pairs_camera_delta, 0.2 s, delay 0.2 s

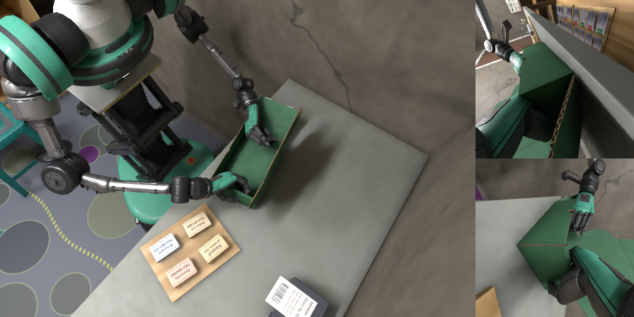R 3 121 979, 60 61 51, 48 -79 38, 15, tips 15 34 122, 20 62 124, 4 68 124, -12 64 122, -28 66 110. L 115 -59 1061, 80 60 10, 51 -76 41, 0, tips 15 -39 123, 21 -51 125, 4 -51 125, -12 -47 120, -28 -88 110. Base. Camera 1755, 1 -48 -88

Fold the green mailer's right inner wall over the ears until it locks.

R: position x=-2 y=+7 z=+5 rotation rx=-1.2 ry=-1.2 rz=+0.7 grip=-15 thumb thumb_x=+4 thumb_y=+15 thumb_z=-5 index index_x=+0 index_y=-10 index_z=-2 middle middle_x=+0 middle_y=-5 middle_z=-1 ring ring_x=+0 ring_y=-4 ring_z=+0 little little_x=+0 little_y=-4 little_z=+0 | L: position x=-1 y=+2 z=+1 rotation rx=-0.6 ry=+1.2 rz=-0.1 thumb thumb_x=-3 thumb_y=-26 thumb_z=-12 index index_x=-2 index_y=+21 index_z=-11 middle middle_x=+1 middle_y=+8 middle_z=-5 ring ring_x=+2 ring_y=+4 ring_z=-2 little little_x=+0 little_y=-1 little_z=+0
